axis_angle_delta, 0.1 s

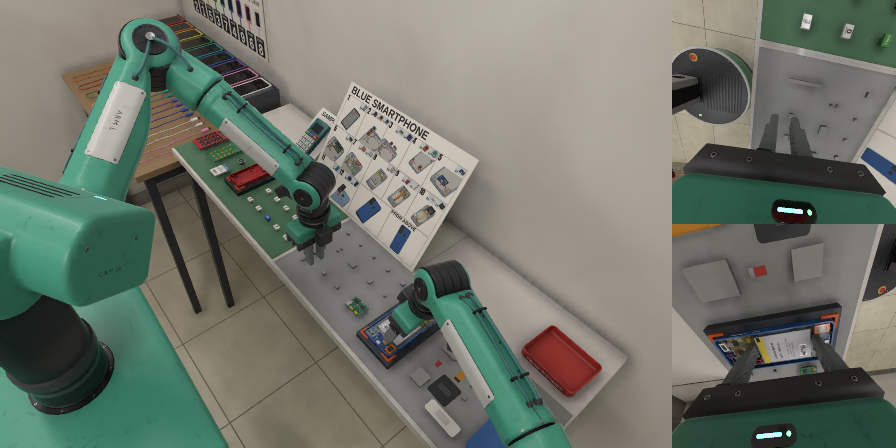R 557 -22 34, 0 27 -96, -100 -1 0, 81. L 503 219 65, -1 0 -100, 100 2 -1, 17. Base. Camera 138 -329 839, 43 55 -71, 80 -61 1

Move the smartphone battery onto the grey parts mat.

right position: 0.0 0.0 -0.2; rotation: 0.86 -0.51 0.03 0.2; gripper: 8.1
left position: 0.0 0.0 0.0
base: 0.0 0.0 0.0
